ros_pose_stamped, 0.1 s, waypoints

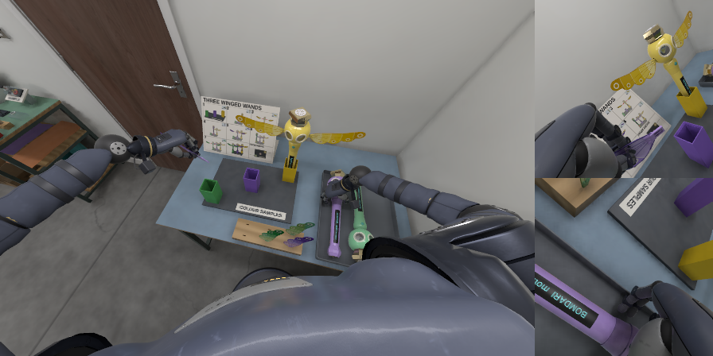R 372 -422 65, -14 -40 -91, 47 78 -41, 60, tips 15 8 124, 24 81 125, 6 84 125, -10 40 66, -22 39 60. L 585 110 332, 14 -34 -93, -51 78 -36, 0, tips 16 -40 124, 22 -50 126, 5 -49 125, -12 -47 122, -27 -49 109. Base. Head -16 57. Camera 117 -20 810, 52 -15 -84, -28 -96 0
right_pose: {position: {x: 0.3722, y: -0.4215, z: 0.0647}, orientation: {x: -0.255, y: -0.943, z: 0.214, w: 0.016}}
right_gripper: {position: 0.0597}
right_thumb: {thumb_x: 0.0150, thumb_y: 0.0078, thumb_z: 0.1242}
right_index: {index_x: 0.0237, index_y: 0.0814, index_z: 0.1251}
right_middle: {middle_x: 0.0065, middle_y: 0.0836, middle_z: 0.1250}
right_ring: {ring_x: -0.0099, ring_y: 0.0400, ring_z: 0.0660}
right_little: {little_x: -0.0215, little_y: 0.0393, little_z: 0.0596}
left_pose: {position: {x: 0.5847, y: 0.1104, z: 0.3318}, orientation: {x: -0.275, y: 0.943, z: -0.185, w: 0.023}}
left_gripper: {position: 0.0000}
left_thumb: {thumb_x: 0.0162, thumb_y: -0.0397, thumb_z: 0.1238}
left_index: {index_x: 0.0218, index_y: -0.0500, index_z: 0.1256}
left_middle: {middle_x: 0.0054, middle_y: -0.0488, middle_z: 0.1245}
left_ring: {ring_x: -0.0123, ring_y: -0.0466, ring_z: 0.1215}
left_little: {little_x: -0.0273, little_y: -0.0492, little_z: 0.1093}
base: {forward: 0.0000, left: 0.0000, turn_left: 0.000}
head: {pan: -0.280, tilt: 0.995}

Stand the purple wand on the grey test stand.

right_pose: {position: {x: 0.3706, y: -0.4276, z: 0.0515}, orientation: {x: -0.255, y: -0.943, z: 0.213, w: 0.015}}
right_gripper: {position: 0.0475}
right_thumb: {thumb_x: 0.0150, thumb_y: 0.0144, thumb_z: 0.1242}
right_index: {index_x: 0.0237, index_y: 0.0749, index_z: 0.1251}
right_middle: {middle_x: 0.0065, middle_y: 0.0770, middle_z: 0.1251}
right_ring: {ring_x: -0.0099, ring_y: 0.0401, ring_z: 0.0661}
right_little: {little_x: -0.0208, little_y: 0.0393, little_z: 0.0589}
left_pose: {position: {x: 0.5844, y: 0.1103, z: 0.3318}, orientation: {x: -0.274, y: 0.944, z: -0.184, w: 0.024}}
left_gripper: {position: 0.0002}
left_thumb: {thumb_x: 0.0203, thumb_y: -0.0730, thumb_z: 0.1051}
left_index: {index_x: 0.0182, index_y: -0.0267, index_z: 0.1138}
left_middle: {middle_x: 0.0048, middle_y: -0.0408, middle_z: 0.1197}
left_ring: {ring_x: -0.0113, ring_y: -0.0421, ring_z: 0.1192}
left_little: {little_x: -0.0274, little_y: -0.0495, little_z: 0.1093}
base: {forward: 0.0005, left: 0.0000, turn_left: -0.001}
head: {pan: -0.276, tilt: 0.994}
